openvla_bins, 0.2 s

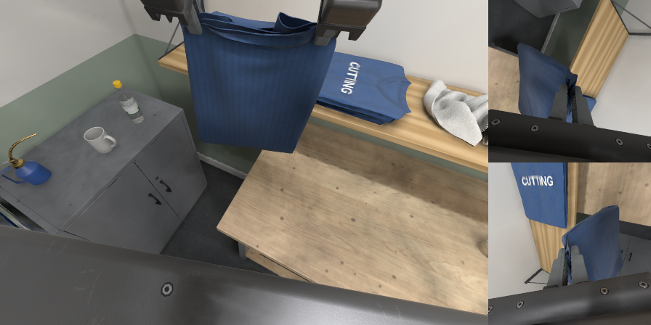R 118 -194 294, 9 -1 100, -17 99 2, 7. L -78 -226 316, 3 -1 100, 18 -98 -2, 9. Base. Head 9 56. Camera 876, 0 -56 -83

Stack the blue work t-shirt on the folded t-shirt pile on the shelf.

128 128 128 128 128 128 10 128 128 128 128 128 128 12 128 128 128 83 92
